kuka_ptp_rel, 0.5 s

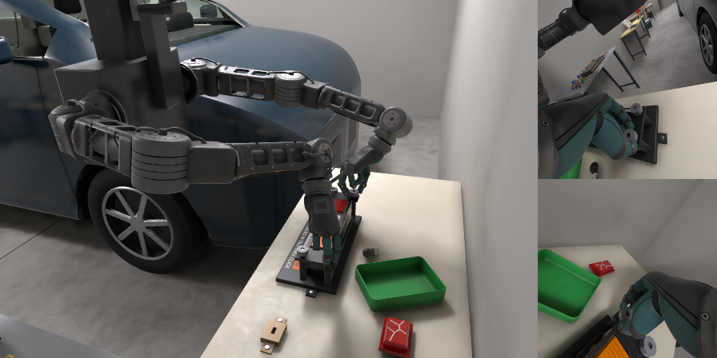R joints 92 25 -106 86 63 -98 129, 601 -169 961, 1 0 -100, 40 -92 0, 18, tips 14 29 124, 25 61 125, 6 63 125, -10 43 56. L joints 84 12 -95 35 124 -102 -121, 599 131 965, -1 -1 -100, 82 57 -1, 19, tips 15 -29 124, 23 -62 125, 6 -63 125, -10 -43 56. Torso joints 370. Base. Camera 769 -866 1517, -36 82 -45, 93 37 -6

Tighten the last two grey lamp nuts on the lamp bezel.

R: PTP_REL {A1 -2.21, A2 -3.37, A3 2.52, A4 -6.85, A5 3.42, A6 -5.39, A7 8.08}
R: GRIP(3.0)
L: PTP_REL {A1 -0.25, A2 -5.59, A3 -0.87, A4 -8.36, A5 -3.48, A6 -5.57, A7 -11.17}
L: GRIP(4.0)
SET_torso({t1 0.8})
